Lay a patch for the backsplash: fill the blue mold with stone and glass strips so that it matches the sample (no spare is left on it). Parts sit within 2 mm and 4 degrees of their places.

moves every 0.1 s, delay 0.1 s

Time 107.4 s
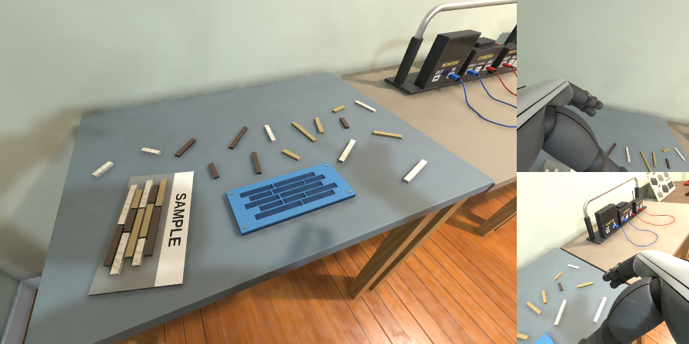C545 R587522302438565545569517571096t515488623i521606624m504606625e631533214 L458493307576551541552489415096t515512623i521394624m504394625e384519255 E487545

hold
Rm500498500
Ri498500500m500481499
Ri496500500m500456485
Ri495500500m501445462
Rm502459456
Ri498500500m502482469
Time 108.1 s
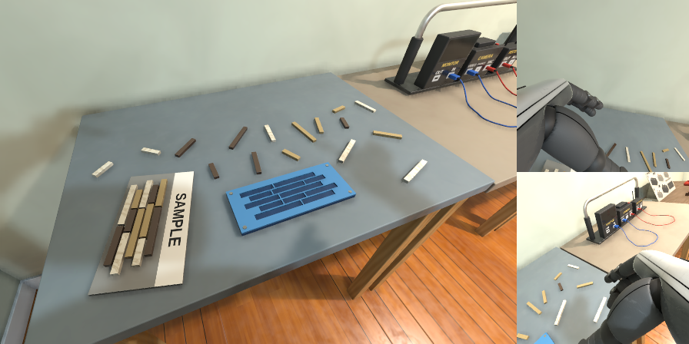C545 R587522302438565545569517571074t515488623i516605624m505548591e631533214 L458493307576551541552489415096t515512623i521394624m504394625e384519255 E487545

Rm501496487
Rm500499494
Ri499499500m500500495
R500505500t500506501i499494501
R499512500t500511501i500489501
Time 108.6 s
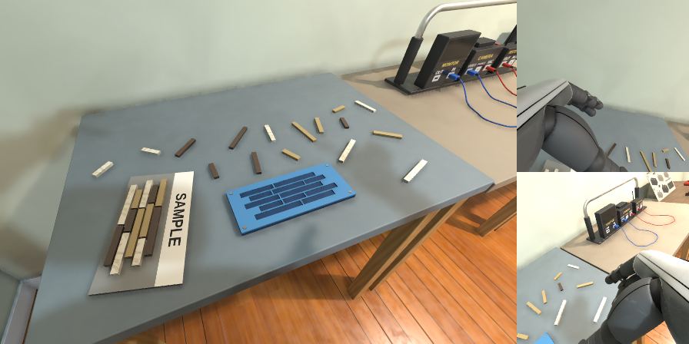C545 R587523302438565545569517571069t515489623i515603624m506544574e631533214 L458493307576551541552489415096t515512623i521394624m504394625e384519255 E487545

R499516499t500512501i500486498
R499517499t500511499i500487493
R499513500t500511493i500487485
R500506500t500512485i501488485
Rt500511484i501490490
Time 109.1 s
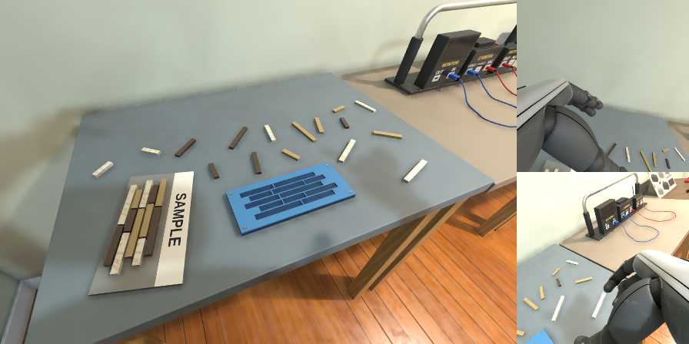C545 R587530302438565545569517571037t516510618i516579611m506544574e630537210 L458493307576551541552489415096t515512623i521394624m504394625e384519255 E487545

Rt501509489i502490497
R500500500t501512495i501490500
Rt501510498i500495500
R499500501t501509499i500497499
R498500502500499498500t500501499i501496498m500500499
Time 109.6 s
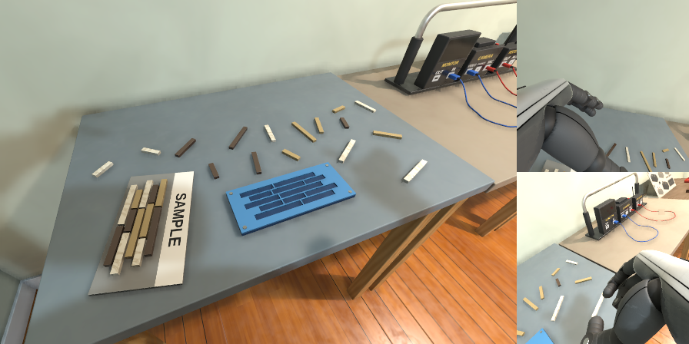C545 R587530302438565545569517571016t517525606i517568608m506544574e630537210 L458493307576551541552489415096t515512623i521394624m504394625e384519255 E487545

R496501503499497496500t499495500i500498500m500500501
R494501504499495494500t500499500i500498500m500500501
R491502506499493493500t501503500e503490511
R488502508499492492500i500499500e503487514
R486504510499490490500i500499500e504486518
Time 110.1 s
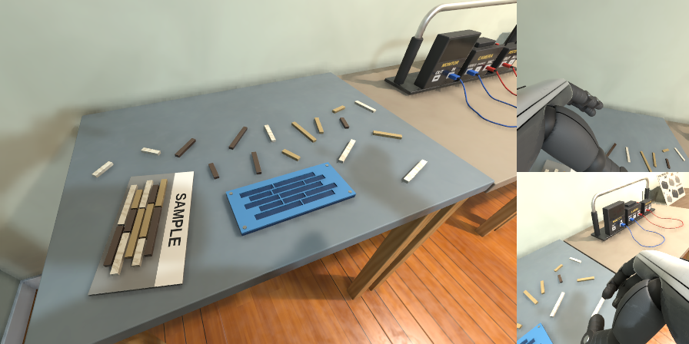C545 R583531304442572537563511577013t517526606i517565607m506543574e631532215 L458493307576551541552489415096t515512623i521394624m504394625e384519255 E487545

R484505511498488489500t500506498i501493498m500500498e505486522
R482506511498486488500t500501500i500500501m500501500e504486526
R479508512498485488500t500503499i500498499m500500499e504487529
R476510513499483488500t500499501i499503501m500500501e503489532
R475513513499481489500i500502500e503494535
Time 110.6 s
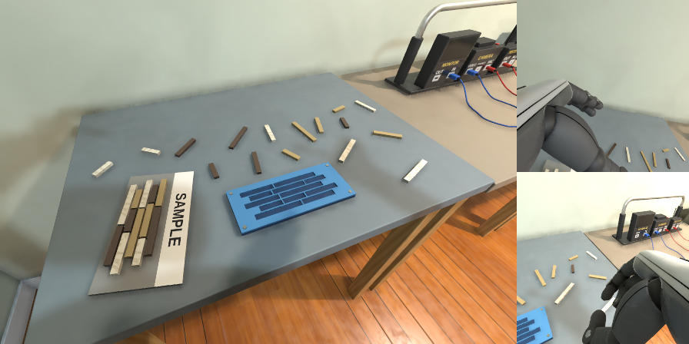C545 R573535310451585521543502590008t517530605i518563607m506544574e633525230 L458493307576551541552489415096t515512623i521394624m504394625e385519255 E487545

R473515512499480490500e502497537
R472517511498479491500e500500539
R471519510499478492500e499506540
R472521509499478494500e498512539
R473522508499478496500e497518538
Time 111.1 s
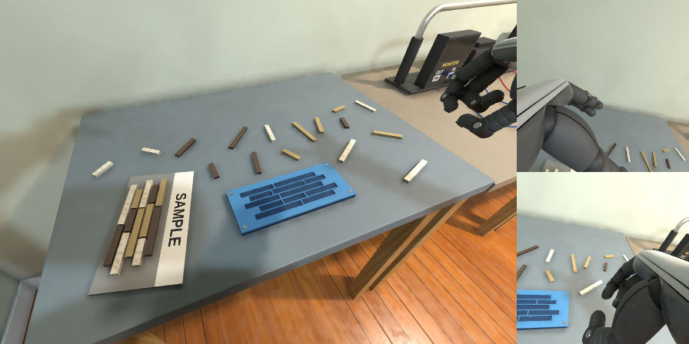C545 R559545315462592501505501600010t517529606i518565607m506543574e634527251 L458493307576551541552489415096t515512623i521394624m504394625e385519255 E487545

R474523506499479498500e497524534
R476524505500480501500e495529530
R478525504500482502500e495535525
R482526503501484504500e493541519
R486527503501486505500e494543511
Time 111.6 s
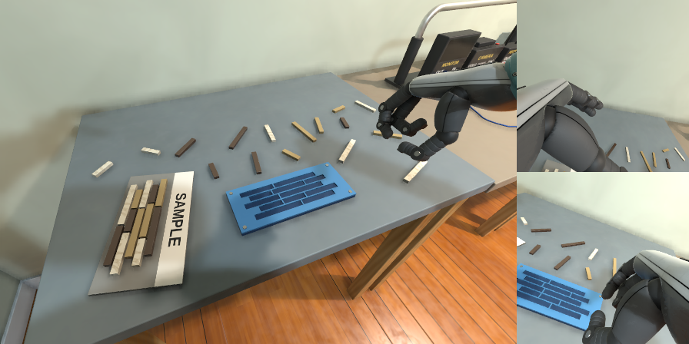C545 R547557316463592488470500596010t517529606i518565607m506543574e631543266 L458493307576550541552489415096t515512623i521394624m504394625e385518255 E487545

R491528503500488506500e493545504
R496527502501491506500e492545497
R501531501500494506500e492545490
R505531502500497506500e493543482
R510531500500500505500e493539475
